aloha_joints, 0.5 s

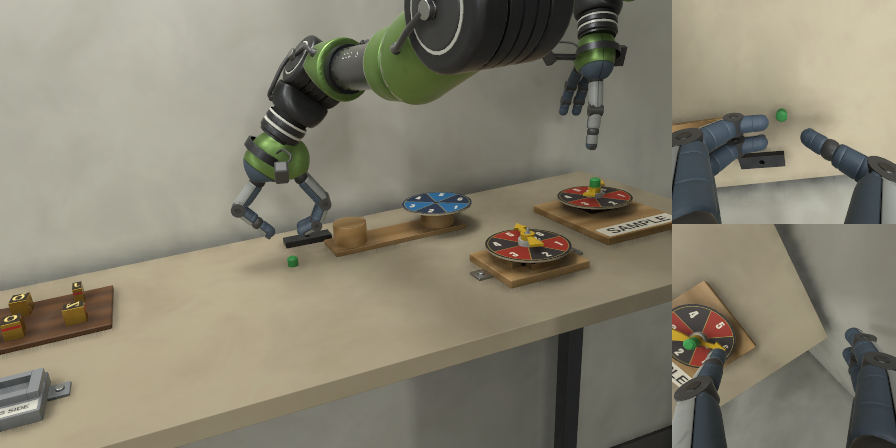R joints -1 28 64 17 -116 27, 623 -186 123, 22 0 -98, 89 -40 20, 126, tips 0 -75 146, 12 74 147, -12 74 147. L joints 9 15 70 -39 -72 -103, 562 361 48, 0 0 -100, 21 98 0, 31, tips 0 25 129, 12 -23 130, -12 -23 131. Torso joints 805. Camera -224 502 352, 90 -25 -35, -30 -95 -9
[0.151, 0.256, 1.220, -0.680, -1.263, -1.795, 0.25, 0.000, 0.025, 0.129, 0.012, -0.023, 0.130, -0.012, -0.023, 0.131, -0.010, 0.493, 1.109, 0.298, -2.016, 0.465, 1.00, 0.000, -0.075, 0.146, 0.012, 0.074, 0.147, -0.012, 0.074, 0.147, 0.805]

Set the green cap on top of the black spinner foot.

[0.151, 0.267, 1.153, -0.697, -1.216, -1.752, 0.25, 0.000, 0.025, 0.129, 0.012, -0.023, 0.130, -0.012, -0.023, 0.131, -0.010, 0.493, 1.108, 0.297, -2.016, 0.465, 1.00, 0.000, -0.075, 0.146, 0.012, 0.074, 0.147, -0.012, 0.074, 0.147, 0.805]
